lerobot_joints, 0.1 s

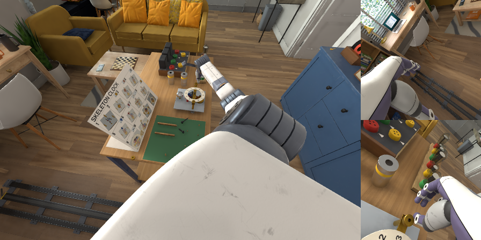R joints 15 47 12 57 18 -59 38, 478 -740 109, 0 0 -100, 46 -89 0, 18, tips 13 32 124, 24 65 125, 6 65 125, -10 41 65, -21 39 59. L joints 95 43 -68 113 68 -98 64, 539 150 493, 0 0 -100, -100 0 0, 96, tips 15 12 123, 21 -106 124, 4 -106 125, -13 -107 122, -28 -104 102. Torso joints 836. Base. Head -52 55. Camera 94 -58 737, 36 -45 -82, -78 -62 0
{"right_j1.pos": 15.3, "right_j2.pos": 47.3, "right_j3.pos": 11.9, "right_j4.pos": 57.4, "right_j5.pos": 17.9, "right_j6.pos": -58.5, "right_j7.pos": 38.1, "right_grip.pos": 19, "right_thumb_x.pos": 12.7, "right_thumb_y.pos": 32.4, "right_thumb_z.pos": 123.7, "right_index_x.pos": 23.6, "right_index_y.pos": 65.1, "right_index_z.pos": 125.3, "right_middle_x.pos": 6.2, "right_middle_y.pos": 65.4, "right_middle_z.pos": 125.2, "right_ring_x.pos": -9.7, "right_ring_y.pos": 40.6, "right_ring_z.pos": 65.4, "right_little_x.pos": -21.4, "right_little_y.pos": 38.9, "right_little_z.pos": 59.0, "left_j1.pos": 94.7, "left_j2.pos": 42.9, "left_j3.pos": -68.0, "left_j4.pos": 112.7, "left_j5.pos": 68.2, "left_j6.pos": -97.5, "left_j7.pos": 63.8, "left_grip.pos": 100, "left_thumb_x.pos": 15.1, "left_thumb_y.pos": 12.0, "left_thumb_z.pos": 123.1, "left_index_x.pos": 21.1, "left_index_y.pos": -105.6, "left_index_z.pos": 124.2, "left_middle_x.pos": 4.0, "left_middle_y.pos": -106.2, "left_middle_z.pos": 125.3, "left_ring_x.pos": -12.5, "left_ring_y.pos": -106.9, "left_ring_z.pos": 121.5, "left_little_x.pos": -28.1, "left_little_y.pos": -104.4, "left_little_z.pos": 102.2, "t1.pos": 836.0, "forward.pos": 0.0, "left.pos": 0.0, "turn_left.pos": 0.0, "pan.pos": -51.6, "tilt.pos": 54.9}

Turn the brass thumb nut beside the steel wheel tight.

{"right_j1.pos": 10.3, "right_j2.pos": 48.0, "right_j3.pos": 13.5, "right_j4.pos": 62.1, "right_j5.pos": 23.0, "right_j6.pos": -57.3, "right_j7.pos": 32.8, "right_grip.pos": 22, "right_thumb_x.pos": 13.1, "right_thumb_y.pos": 29.1, "right_thumb_z.pos": 123.8, "right_index_x.pos": 23.5, "right_index_y.pos": 64.4, "right_index_z.pos": 125.3, "right_middle_x.pos": 6.2, "right_middle_y.pos": 65.5, "right_middle_z.pos": 125.2, "right_ring_x.pos": -9.8, "right_ring_y.pos": 40.6, "right_ring_z.pos": 65.5, "right_little_x.pos": -20.6, "right_little_y.pos": 39.0, "right_little_z.pos": 58.9, "left_j1.pos": 94.7, "left_j2.pos": 42.9, "left_j3.pos": -68.1, "left_j4.pos": 112.5, "left_j5.pos": 68.1, "left_j6.pos": -97.5, "left_j7.pos": 63.7, "left_grip.pos": 100, "left_thumb_x.pos": 15.1, "left_thumb_y.pos": 12.0, "left_thumb_z.pos": 123.1, "left_index_x.pos": 21.1, "left_index_y.pos": -105.6, "left_index_z.pos": 124.2, "left_middle_x.pos": 4.0, "left_middle_y.pos": -106.2, "left_middle_z.pos": 125.3, "left_ring_x.pos": -12.5, "left_ring_y.pos": -106.9, "left_ring_z.pos": 121.5, "left_little_x.pos": -28.1, "left_little_y.pos": -104.4, "left_little_z.pos": 102.2, "t1.pos": 836.0, "forward.pos": 0.1, "left.pos": 0.1, "turn_left.pos": 0.0, "pan.pos": -51.6, "tilt.pos": 54.9}
